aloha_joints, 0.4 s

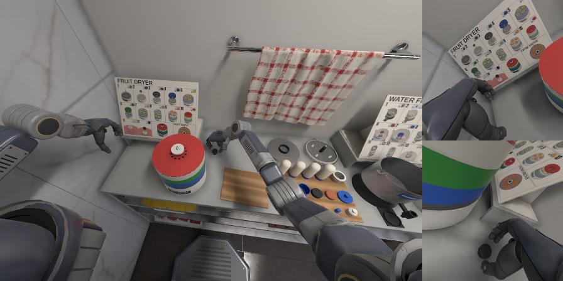R joints -3 46 -29 46 47 -61 -48, 596 27 849, 0 0 -100, 44 90 0, 46, tips 15 16 124, 23 77 126, 6 77 125, -10 40 66, -21 39 60. L joints 97 85 -83 110 77 -62 18, 429 414 1073, 0 0 -100, -100 -7 0, 69, tips 15 -5 124, 24 -88 125, 6 -89 125, -10 -40 66, -21 -39 59. Torso joints 645. Base. Head 5 50. Camera 110 9 1502, 64 6 -77, 9 -100 0
[1.686, 1.489, -1.451, 1.914, 1.342, -1.089, 0.320, 0.71, 0.015, -0.005, 0.124, 0.024, -0.088, 0.125, 0.006, -0.089, 0.125, -0.010, -0.040, 0.066, -0.021, -0.039, 0.059, -0.051, 0.804, -0.505, 0.811, 0.822, -1.073, -0.830, 0.48, 0.015, 0.016, 0.124, 0.023, 0.077, 0.126, 0.006, 0.077, 0.125, -0.010, 0.040, 0.066, -0.021, 0.039, 0.060, 0.645, 0.000, 0.000, 0.000, 0.088, 0.873]

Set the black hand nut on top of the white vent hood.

[1.687, 1.489, -1.451, 1.914, 1.342, -1.089, 0.320, 0.72, 0.015, -0.005, 0.124, 0.024, -0.089, 0.125, 0.006, -0.089, 0.125, -0.010, -0.040, 0.065, -0.021, -0.039, 0.059, -0.064, 0.796, -0.497, 0.752, 0.837, -1.022, -0.875, 0.47, 0.015, 0.017, 0.124, 0.023, 0.076, 0.126, 0.006, 0.076, 0.125, -0.010, 0.040, 0.066, -0.021, 0.039, 0.059, 0.645, 0.000, 0.000, 0.000, 0.090, 0.870]
